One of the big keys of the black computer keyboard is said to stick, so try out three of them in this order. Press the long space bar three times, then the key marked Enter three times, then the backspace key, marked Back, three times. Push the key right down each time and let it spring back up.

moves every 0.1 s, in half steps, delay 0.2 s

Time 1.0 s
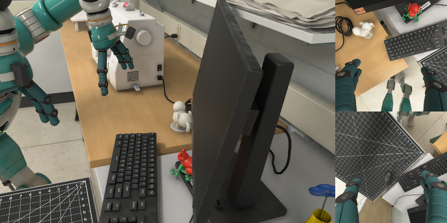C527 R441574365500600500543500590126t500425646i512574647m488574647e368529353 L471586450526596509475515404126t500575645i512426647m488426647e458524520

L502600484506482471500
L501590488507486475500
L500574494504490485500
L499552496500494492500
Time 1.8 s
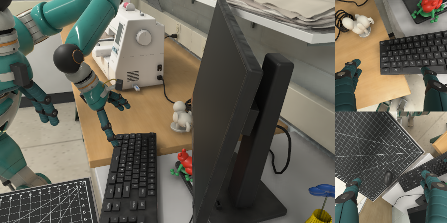C527 R441574365500600500543500590126t500425646i512574647m488574647e368529353 L472615446546586520495525403126t500575645i512426647m488426647e460533501

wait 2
L501506498
L504518495
L504526493502502501500e500510485
L501528496
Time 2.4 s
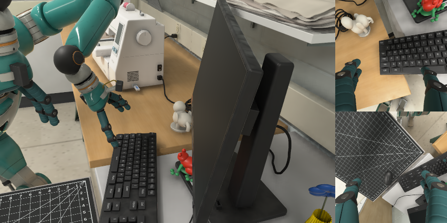C527 R440574365500600500543500590126t500425646i512574647m488574647e368529353 L472616446546586519495524403126t500575645i512426647m488426647e460535501

L498526499
L499524502
L500520500
L500512500
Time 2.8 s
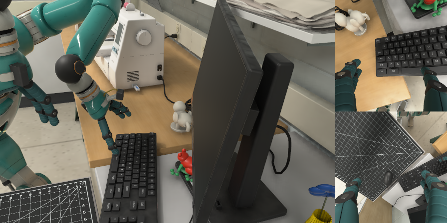C527 R440574365500600500543500590126t500425646i512574647m488574647e368529353 L472622446546586520494525403126t500575645i512426647m488426647e460537498

L500500500
L500490500
L500484500
L500486500
